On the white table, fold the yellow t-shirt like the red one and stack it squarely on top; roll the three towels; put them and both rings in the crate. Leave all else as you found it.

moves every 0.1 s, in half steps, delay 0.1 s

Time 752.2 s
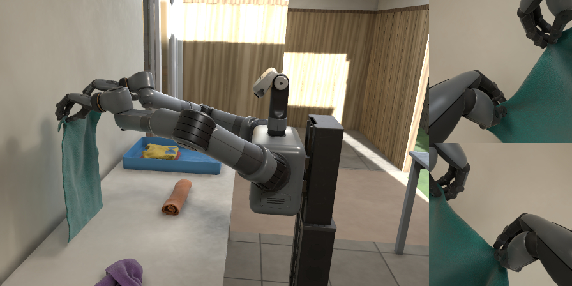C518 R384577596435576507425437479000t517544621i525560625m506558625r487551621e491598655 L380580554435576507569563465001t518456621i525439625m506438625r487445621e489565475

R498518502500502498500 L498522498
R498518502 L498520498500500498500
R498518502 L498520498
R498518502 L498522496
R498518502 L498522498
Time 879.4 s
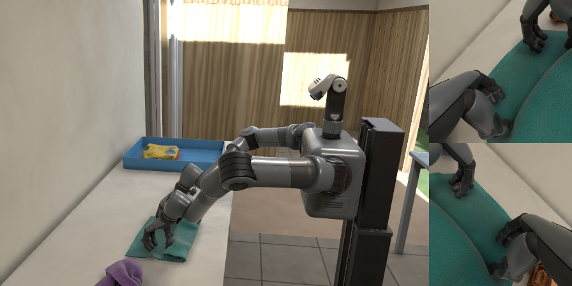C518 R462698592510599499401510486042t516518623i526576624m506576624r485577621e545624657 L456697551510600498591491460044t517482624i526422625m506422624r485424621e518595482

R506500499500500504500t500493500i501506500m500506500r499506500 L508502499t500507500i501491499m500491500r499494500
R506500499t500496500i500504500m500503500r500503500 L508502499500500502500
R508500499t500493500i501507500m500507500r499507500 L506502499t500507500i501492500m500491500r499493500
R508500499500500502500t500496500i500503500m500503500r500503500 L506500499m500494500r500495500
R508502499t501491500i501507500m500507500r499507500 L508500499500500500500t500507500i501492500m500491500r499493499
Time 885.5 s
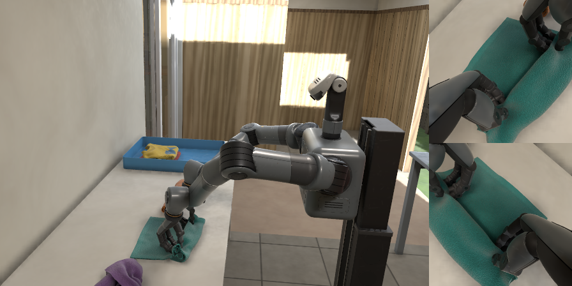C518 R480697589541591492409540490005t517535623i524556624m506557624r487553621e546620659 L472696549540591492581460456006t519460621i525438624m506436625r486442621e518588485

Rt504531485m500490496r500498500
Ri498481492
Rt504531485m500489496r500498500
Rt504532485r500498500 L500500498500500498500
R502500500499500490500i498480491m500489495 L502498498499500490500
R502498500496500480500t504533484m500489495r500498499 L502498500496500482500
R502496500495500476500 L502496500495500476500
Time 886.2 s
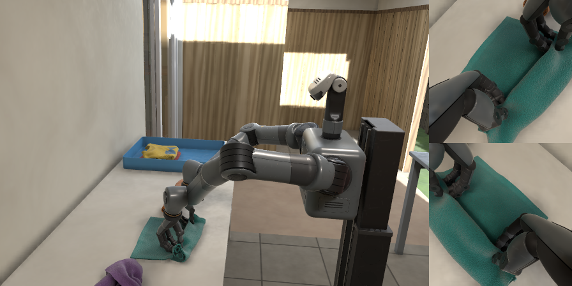C518 R480697589545589491411544490004t517535623i524555624m506556624r487551621e545620659 L473695549544589491579456457006t519460621i525438624m506436625r486443621e518589485

R502494500495500476500i498480491m500489495 L502494500495500476500
R504494500495500476500t504534484r500499500 L504494500495500476500
R504494500493498477500 L504494500495500476500r500501500
R504492500493498477500e479494476 L504494500495500474500m500512495
R504494500495498474500i498480491r500499500e479498472 L504494500495500472500
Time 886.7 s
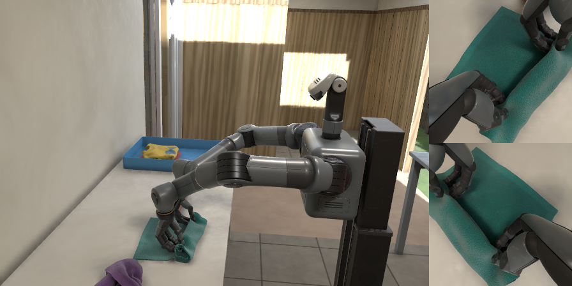C518 R482695589563576487423562487004t517534623i524554624m506555624r487549621e541621654 L474694548563577488567438459006t518460621i525439624m506437625r487443621e516596488

R504494500495498472500m500489495 L506494499495500472500t503473487
R504494500495498472500 L508494499495498472500m500512495
R504494500495498472500t505536483 L508494499495498472500
R506494497495498472500r500499500 L508496497495498472500r500501500
R510498497496498480500 L512498497496498480500
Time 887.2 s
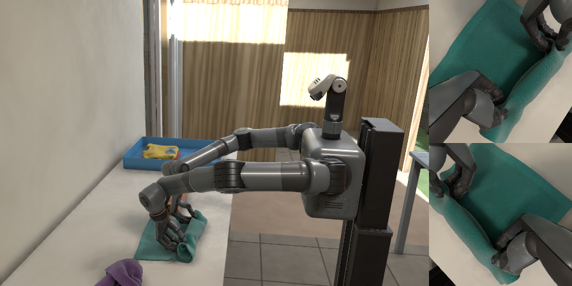C518 R483693589581557485441579483004t517533624i524553624m506554624r487549621e536622645 L477691548581557486550421463006t518461622i525439624m506437625r487444621e514604495

R514500498499496488500 L516500496497498490500m500512495e498500504
R518502498499496494500 L520500498499498494500e500492496
R518502498499496494500 L522500498499498494500t503472486
R516502498499498494500 L522502496499498494500
R514502496499498494500 L520504496499496494500
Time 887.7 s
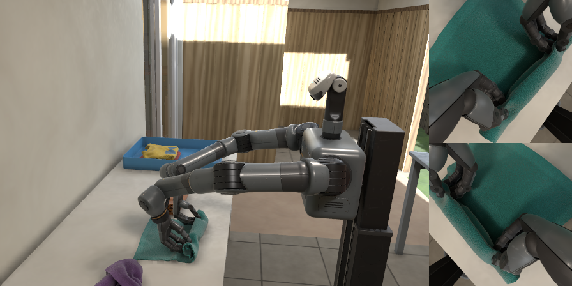C518 R488692588586549487449584480004t517533624i524553624m506554624r487548621e535623642 L482691548586549487543416465006t518461622i525440624m506437625r487444621e514606497

R510502499500498496500 L512502497
R504500500 L504500500500500498500
Ri498481491
hold
hold
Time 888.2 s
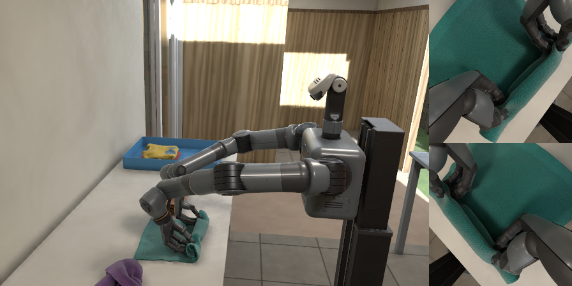C518 R489693588587547488451585479004t517533624i524553624m506554624r487548621e535624642 L484692547587547488541415466006t518461622i525440624m506437625r487444621e514606495

R500494500501500510500m500490496 L500494498501500510500
R500486500502500522500 L500486498502500522500
R502480502505500526500t505537483 L500480500503500526500
R502482502505500526500 L502482500503500526500
R500484500503500526500i498480491m500489495 L500484500503500526500
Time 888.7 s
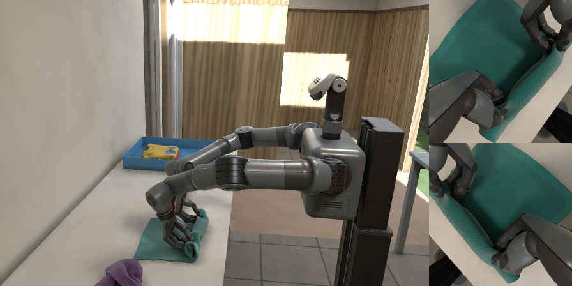C518 R489690588579560489439577481003t517534624i524553624m506554624r487548621e538621648 L483689547579560489553423465006t518460622i525439624m506437625r487444621e515600490

R498484500503500526500 L498484498505500526500i498519493e513452474
R498486500505500528500t505537482i498479490e520474532 L498486498505500528500m500513495
R500486502505500530500m500488494 L500486500503500530500
R500486502503500532500i498478490 L500486500503500532500r500501500
R498488502503500532500 L498486500505500532500t503472486
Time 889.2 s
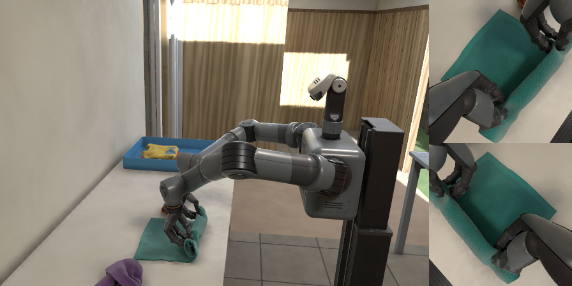C518 R488687588561579492421559484003t517534624i524554625m506554625r487548621e543615657 L482686547561579491571441462006t518460622i525439625m506437626r487444621e519587483

R498488500505500530500 L498488500505500530500i498520492m500514494
R498490500505500528500t505537482m500487494 L498490500503500528500r500501500
R500494500502500518500i498477489 L500494500502500518500
L502498500
Ri498476489
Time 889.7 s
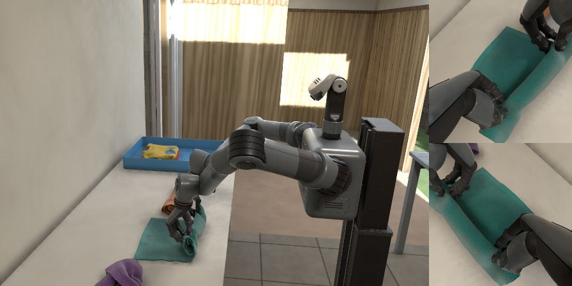C518 R487685588541591494410540485003t517535624i524555626m506555626r487548621e548613663 L481684548542591494582459461005t518459621i525438625m506436626r487445621e523578479

hold
hold
Rt505537482m500486493
hold
R500498500
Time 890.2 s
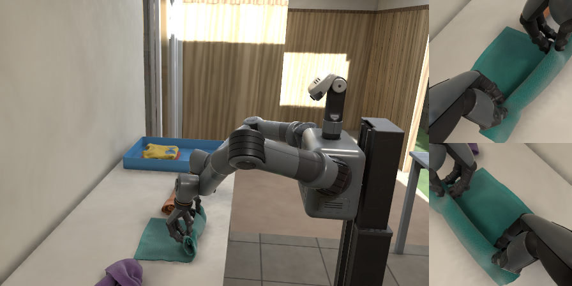C518 R487685588542591494410540485003t517535624i524555626m506555626r487548621e548613663 L481684548542591494582459461005t518459621i525438625m506436626r487445621e523578479

R500498500
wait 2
R494508503499500490500 L492508501499500490500
R484516504498500478500 L484516502498500480500
R478520502497500474500 L480520502497500474500
R480520502495500474500 L480520500495500474500
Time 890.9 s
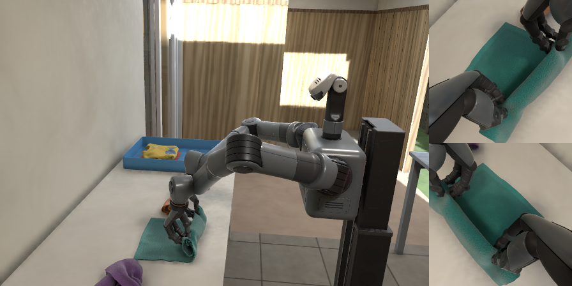C518 R485687589551586493414549485003t517534624i524554626m506554626r487548621e546614661 L479686548550586493578451461005t518459622i525438625m506436626r487445621e521582481

R484520502496500478500t505538482 L484520502496500478500
R488518503498498480500 L488518503498500480500
R490518503498500482500 L488518501498500482500r500501500e485536530
R488518501498500484500 L488520501498500484500
R492518501499500494500i498477489 L492518501i498520492
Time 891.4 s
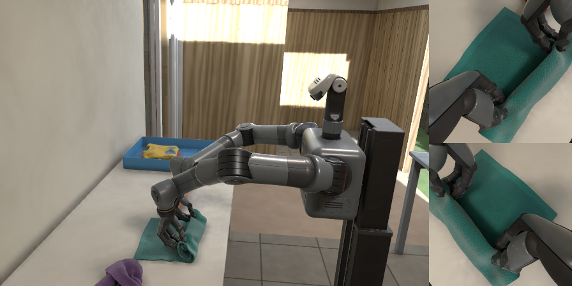C518 R482691589565575491425563483003t517534624i524553626m506554626r487548621e540618652 L476690548565575491568437463005t518459622i525439625m506437626r487445621e516593487

R498514500500500504500 L498514500500500502500m500514494
R502510502501500508500 L502510500501500510500t503472486
R500508502501500510500 L502508500501500512500t503474488i498519493
R498504500502500514500t503531487i499483492m500491495r500502500 L498506498502500514500t502480491i499515494m500511495
R496502500504500516500t501517495i500494497m500497498r500505500 L496502498502500516500t502482493i499514495m500511496
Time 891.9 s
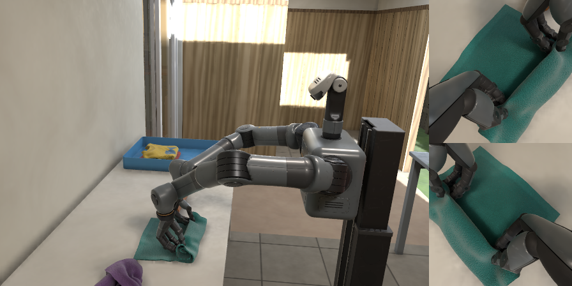C518 R481695589563577491423561483003t517534624i524553626m506554626r487548621e539620651 L475694549563577491570439462005t518460622i525439625m506437626r487446621e516596488

R496500500504500518500t500501499i501509500m500506499r499509500 L496498498502500518500t501487495i499511496m500509496r500499500
R498498502502500518500t500504499i500501499m500501499r499506500e510488517 L498496500502500518500t500499499i500504498m500505497r500495500
R498498502502500522500t500498499i500504498m500506498r499508500 L498498500502500522500t499508501i500498499m500501498r499492499
R496498500503500528500t500500499i500500498m500502498r500504500 L496498500503500528500t499507501i500499500m500502499e510460499
R498498500505500530500t500494499i501506498m500508499r499508500 L496498500505500530500t499510500i501494500m500496499r499492500
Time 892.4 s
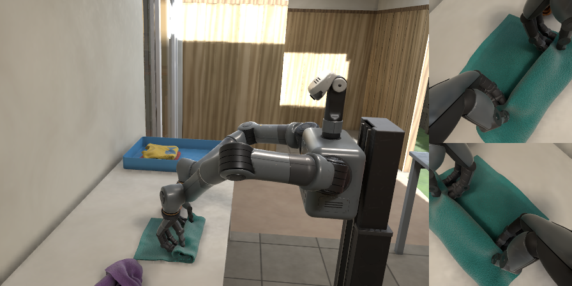C518 R479695589548588493413547485010t517533624i525560625m506560624r486558621e542618656 L473694548548588493580453461012t517467623i525438624m506437625r486440621e517589486

R498496500505500528500t500496500i500504499m500503500r500504500 L498498500505500528500t499506500i500496500m500497499r500496500e509474493
R498498500503500524500t500490500i501509500m500507501r499508500 L500498500505500524500t500510500i501494500m500493500r499494500e508494477
R496500498502500520500t500495500i500504501m500503501 L498498500502500522500t500503500i500497500m500497500r500497500e506510467
R496498500502500520500t500493500i501506501m500507500r499508500 L496500500502500520500t500504500i501495500m500494500r499494500
R498500500502500518500m500505500 L494500501504500518500m500496500
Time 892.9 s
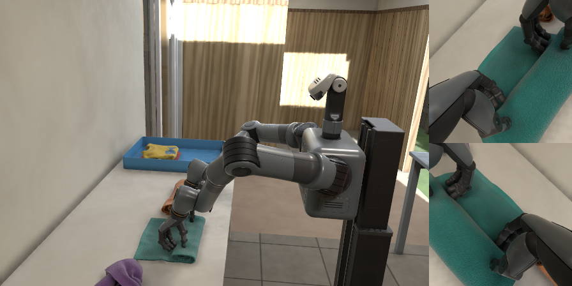C518 R477695589527596496404526486027t517525623i526569624m506568625r486568621e547618661 L472694549526596496588474460029t517477623i525432624m506432624r486432621e520584482

R500500502501500510500
L500498500500500504500
R500500500
L500500500
hold
hold
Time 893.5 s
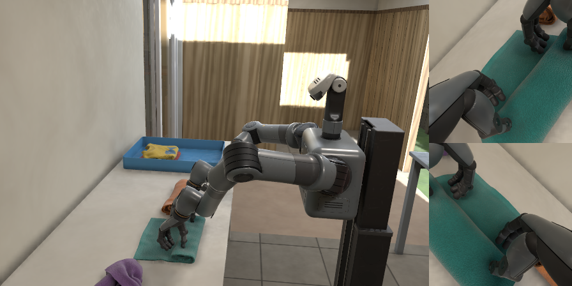C518 R477695590520598497403520486034t517522623i526572624m506572624r485572621e549619662 L471694549520598497590481460034t516478623i526428624m506428624r485428621e521587478

R504486498501498506500t500498500i500502500m500501500r500502500 L508488497500498504500t500502500i500498500m500499500r500498500
R506474495503496512500t500497500i500503500m500503500r500503500 L513474495501496510500t500503500i500497500m500497500r500497500
R509468493504494514500 L517466490502494514500
R511470491502494514500t500497500i500502500m500503500r500503500 L519470490502494514500t500503500i500497500m500497500r500498500
R521482494502496516500i500502500m500502500 L527484491502498516500m500498500r500498500
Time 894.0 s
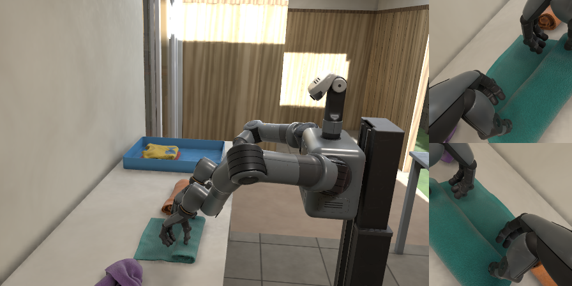C518 R478690588512599499402512483039t517519623i526575624m506575624r485575621e550618664 L474689547512599498592488463039t516481623i526426624m506425624r485425621e523586473

R532496495502498520500t500497500i500503500m500502500r500503500 L534496496502500520500t500503500i500497500m500498500r500497500
R538502496502500522500t500497500i500503500m500503500 L540502496502500522500t501503500i500497500m500497500r500497500
R542504495503500524500r500502500 L540502494503500524500r500497500
R542504495503500524500t500497500i500503500m500503500r500503500e528518515 L540502494503500524500t500503500i500497500m500497500r500497500e511528475
R538506494503500524500 L538504496503500524500e508526481
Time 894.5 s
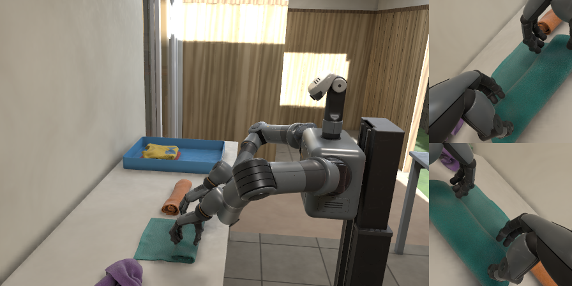C518 R486689587493600501402493482047t517515623i526578625m506579625r485578621e557621669 L482687546493600501593507463047t517484623i526422624m506421624r485421621e527592462

R526510497503500526500t500496500i500504500m500504500r500504500 L528512497503500526500t500504500i500496500m500496500r500496500
R518518498503500528500t500498500i500502500m500502500r500502500 L518518498503500528500i500498500m500498500r500498500
R512520499503500530500t500495500i500504500m500504500r500504500 L514520498501500530500t500505500i500496500m500496500r500496500
R510522499503500530500t500498500i500501500m500501500r500501500 L512520499501502530500t500502500i500499500m500499500r500499500
R508520499502500520500i500501500r500501500 L508520501502502520500
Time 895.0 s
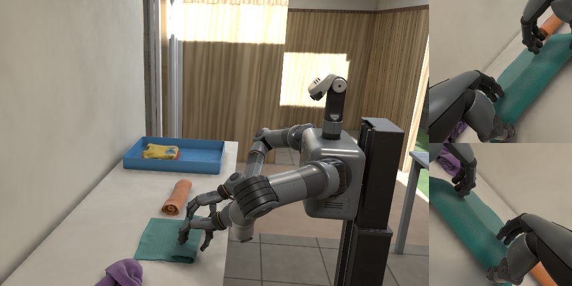C518 R491692586467594503407468482056t517511623i527583625m506583625r484583621e564630671 L487691545467594503588532464056t517490623i527417624m506417624r484417621e528602459

R506518499501498510500t500502500i500498500m500498500r500498500 L504520502501500510500t500498500i500502500m500502500r500502500
R500518500t500505500m500499500 L502518500t500494500i500502500m500501500e491512511
R500518500500500504500t500503500i500498500m500498500r500498500e498506496 L502518500500500502500t500497500i500502500m500502500r500502500
R498512500t500505500i500497500r501494500e495502494 L498510500t500495500i500503500r501506500
Rt501513499i499492499m500495499e498500496 L496506498t501487499i499508500m500504500
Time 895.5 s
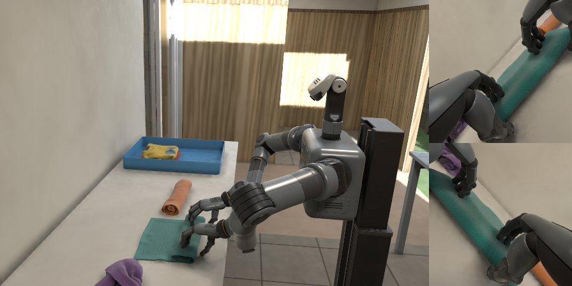C518 R492696586459591504410461481051t516514623i527581625m506582625r484581621e566635670 L488695545460591504585539464051t517486623i527419624m506418624r484419621e527609461

R496506500t502523496i499487498m500492498r500495500 Lt502477496i499514499m500507499r500505500
R492504501t502525495i499485498m500491499r500496500 L494504501500500502500t502475494i499515497m500509498r500504500
R494502501500500502500t503527491i499483497m500489498r501494500 L496502502t502477493i499515496m500511498r501507500
R496502502t502520493i499485497m500489499r501492500 L498502500i499512498m500510499r501508500
R498502502t501510497i499490498m500491499r501492500 L496502500500500502500t500493499i499508499m500508500r501508500
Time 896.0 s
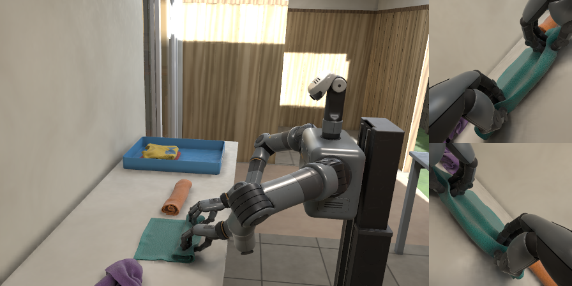C518 R491697586459591504410460481007t519543618i525564622m506569623r485572621e565635670 L487696546459591504585540464009t519458618i525436622m506430623r485428621e526609462

R496502500t500503500i499493499m500495500r501493500 L496502500t500499501i500505500m500504500r501506500
Rt499499501i500495499r501494500 Lt499501502i500503500m500503500r500505500
Rt499496502i500497500m500498500r500495500 Lt499503502i500502500r500505500
R500502502500500502500t499495502i500498500r500496500 Lt499505502i500501500m500502501
Rt499495502i500500501m500499501 Lt499505502r500503500
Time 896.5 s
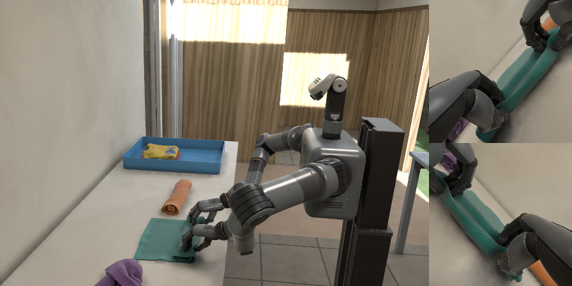C518 R490697586458591504410460481008t518539620i525562623m506564623r486562621e565636669 L487696546458591504584541464009t518461621i525438623m506435623r486438621e526610462

Rt499495502r500498500 Lt499504502i500500501r500502500
Lt500503501r500502500
Rt500497501r500498500 Lt500502500r500502500
R498502500500500502500t500497500i500501500m500501500r500501500 L498502500500500504500t500503500i500499500r500499500
R498502500501500506500t500497500m500500501r500503500 L498504500501500508500r500497500
R498504500501500510500t500497501r500505500 L498504500501500510500t500503501i500498500r500495500
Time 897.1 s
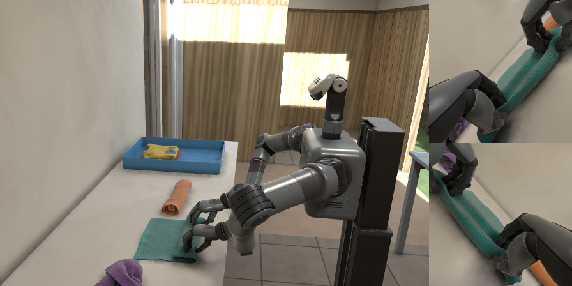C518 R490697586456590504411458481015t517532623i525563624m506564624r486560621e565636669 L486696546456590504583542465015t517468623i525438624m506436624r486440621e526610462

R498504500502500514500t500500501i500499501m500499501r500501500 L498504500501500512500t500500501i500501501m500501501r500499500
R500504500502500516500t500503500i500499500m500499500r500496500 L498504500502500514500t500497500i500501500m500501500r500503500
R500506500502500516500t501514496i499492498m500495498 L500506500502500516500t501487496i499507498m500504498r500505500
R498506500501500510500t502522492i499487496m500492497r500495500 L500506500501500512500t502479493i499512496m500507497r500505500
Rt502516495i499490497m500494498 Lt502485495i499509497m500505498
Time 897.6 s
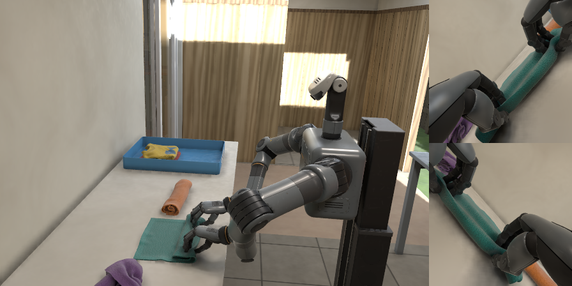C518 R490698586445584505417447480008t517537622i525561624m506562624r486559621e567640669 L486697546446584505578553465009t517463622i525439624m506438624r486440621e526615463

Rt501510497i499493498 Lt501490497i499507498m500504499
Rt501511496i499492497 Lt502489496i499508497m500505499
Rt503522491i499486495m500492497r500498500 Lt503478491i499514495m500508498
R498500502t504527487i499483493m500490496 L498500500t504473487i499518493m500510496
R496492502499500494500i499482493 L496492498497500492500t504473487r500502500
R496482500498500486500t504527487m500489496 L496482498498500486500t504473487i498519493m500510496
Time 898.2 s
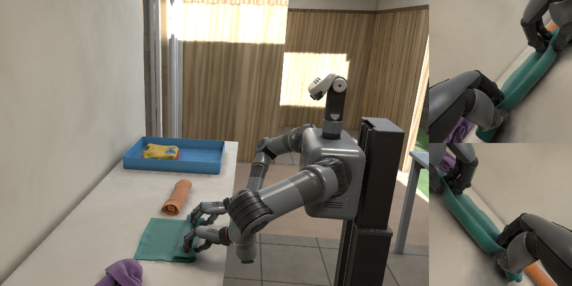C518 R490698586445583505418447480005t517540622i525560624m506561624r487556622e567640668 L486697546445583506577554465005t517461622i525440624m506439624r486442621e526616463

R496476500498500482500r500499499 L496476498498500482500r500502500
R496474500498500482500t504525488r500498499 L496474500498500482500t504472486m500511496r500502499e503460492
R492476501498500480500t504526487i499482493m500489496 L492474501498500480500i498519492r500502499
R488478501497500476500t504528486i498481492m500488495 L488478501497500476500m500511496
R484480502497500476500t504525488i499483494m500489496r500499500 L484480502497498474500r500502500
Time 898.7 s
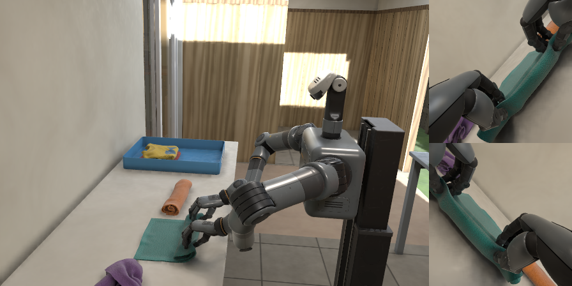C518 R489693587458591504410460481004t517539622i525559624m506560625r487555621e565634670 L485692546458591504584540464005t517461622i525441624m506439624r487444621e527607461

R484480502499500476500t504529485i498481492m500488495r500499500 L484482502497498476500t505471485i498519492
R484480502497500474500 L484482502499500476500
R484480502497498474500r500498500e476456499 L484482502499500474500t505470485m500511496
R480484504497500472500 L480484500497498472500r500501500e498452514
R474488505497500468500 L476488503497500468500
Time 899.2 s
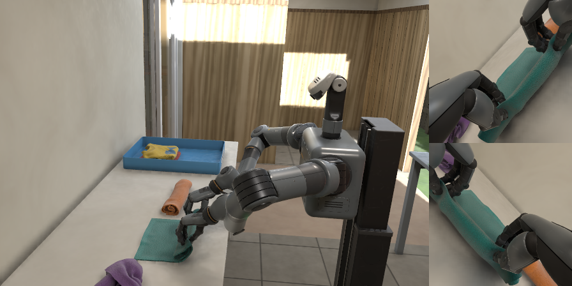C518 R485688587480598501404481481003t517539622i525558624m506559625r487553621e560624670 L482687546481598502591519464004t517462622i525442624m506440624r487446621e528597460

R472490505496500466500 L472490503496500466500i498519492r500501500
R472492505496500466500 L472492503496500466500
R472492503496500464500t505530485 L470492501496498466500t505468484r500501500
R474492503496500466500 L472492501496498466500
R484492502498500478500 L484494502498500478500
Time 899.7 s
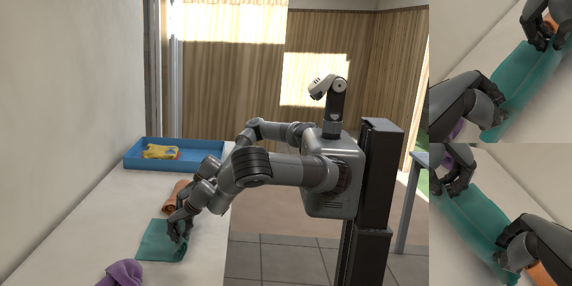C518 R479686588511599499402511481003t517538622i524557624m506558624r487552621e551615666 L475685547511599499593489464004t517463623i524443624m506441624r487446621e525585469

Rt505531485m500489496 L496496500499500492500m500510496
Rt504529486i499483493m500490496 Lt504469485i499517493
Rt503523490i499487495m500492497 Lt503476490i499513495m500508497
Rt502516494i499491497m500494498 Lt502483494i499509497m500505498r500501500
Rt502514495i499492497 Lt502484495i499508498
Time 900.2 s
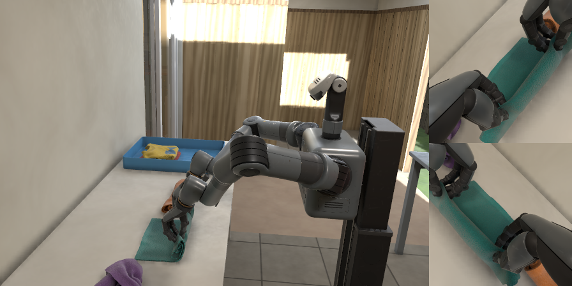C518 R477685588520598498404520481003t517538623i524557624m506558624r487552621e549613663 L474684547520598498591480464004t517463623i524443624m506442624r487447621e524581474

R498502500500500498500t502515495 L498502500500500498500
R490502501499500490500 L490502499499500490500
R478502504500500480500 L480504500498500480500t502483494i499509497r500501499
R472504505499500476500t502517494i499491497 L474504503497498476500t502481493i499510496m500506498
R472506505497498474500t502521492i499489496m500493497 L472504505497498476500t503477491i499512495m500507498
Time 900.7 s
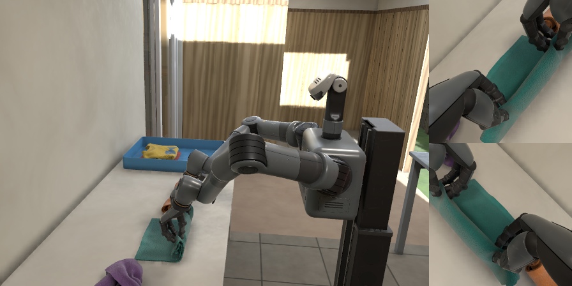C518 R475685588528596498406527481004t517537623i524557624m506558624r487552621e546613661 L472684547528596498590473465005t517464624i524443625m506442624r487448621e523580477

R474506503497498474500t503524490i499487495m500492497 L476506503497500474500t503474489i499513494m500508497
R476504503497500476500t503527488i499485495 L478506502497500474500t504471487i499515494m500509497
R478508502498500478500t504530485i499484493m500491496 L480508502497500476500t504468485i499516493m500509496
R480512504498498478500t505534483i499482492m500490495r500499500 L480512502498500478500t504469486
R480514504500498478500 L482514502498500478500t504472488i499514495m500508497r500501500
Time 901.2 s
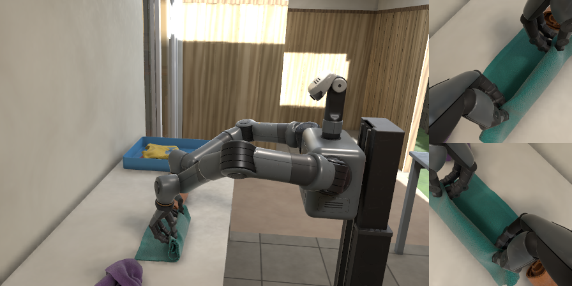C518 R469687589549587496414547479003t517536624i524556624m506557624r487552621e538614651 L466686548549587496581453466004t516464624i524444624m506443624r487448621e518588485

R480514504500500478500m500490496 L482514502500500480500t503479492i499510497m500506498
R480516504500500480500 L480516502500498480500t503478492
R480516502498500480500t504532485i499484493 L482516502498498480500t503474490i499512495m500507497r500501500
R484516502498498486500t504533484i499483493r500499500 L486516502498500486500t503475490
R486518504499500492500t503527488i499487494m500492497 L486518502499500492500t502481493i499509497m500506498
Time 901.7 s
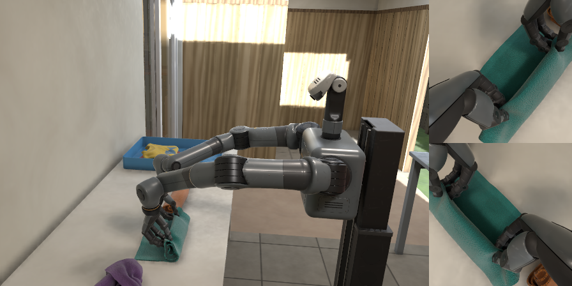C518 R464690590566575495426563478003t517536624i524555624m506556624r487551621e531618636 L462689549565576496571437467004t516465624i524445624m506443624r487449621e514601494

R488518503500500496500t502520493i499491497m500495499 L488518501499500494500
R490516503500500496500t502518494i499493498 L490516499
R494510503 L494510499
Ri499491497 Lr500501500
Rr500499500 L500500500
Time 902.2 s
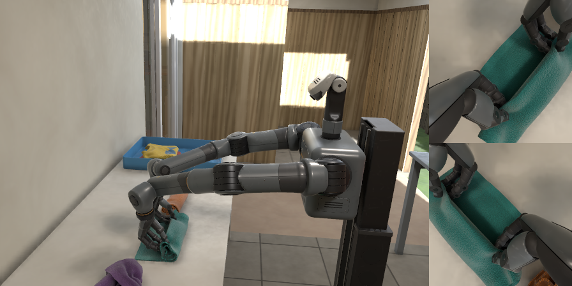C518 R461694590569572495429567477004t517536624i524556625m506556624r487550621e529621626 L459694549569572496567434468005t516465624i524445625m506443625r487449621e514609501

Rt502522492i499489496m500493498 Lt503477492i499511496m500507498
Rt503526490i499487495m500492497 Lt503474490i499513495m500508497
R500502500t503524491i499489495m500493497 Lt503475491i499512495m500507497
Rt503526490i499487495m500492497 L500500498500500498500t503473489i499513494m500508496
Rt504529487i499485494m500491496 Lt504470487i499515493m500509496r500501500
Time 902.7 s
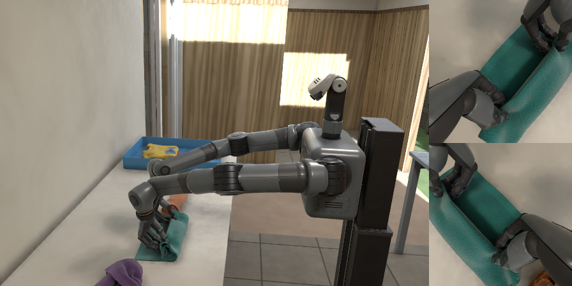C518 R461695590569572495429567477003t517536624i524555624m506555625r487550621e529621626 L459694550569572495568434468004t516465624i524445625m506444625r487450621e514609501

Rt504533485i499483493 Lt504471488i499514494
Rt505536483i499482492m500489495 Lt504470487i499515494
Rt505537482i498481491 Lt505466484i499518492m500510495
R496502502500500504500r500499500 L498502500500500504500t505463482i498520491m500511495
R492504503501500506500 L494504501501500508500
R492506503501500508500 L490506501499500508500
